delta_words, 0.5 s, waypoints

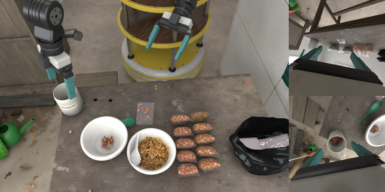R -307 611 502, -13 98 -12, 70 0 -71, 110. L 39 621 655, -45 50 -74, 85 0 -52, 110. Camera 744, -4 81 59, 100 5 0

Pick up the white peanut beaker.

R left 2 down 78 near 3 L right 0
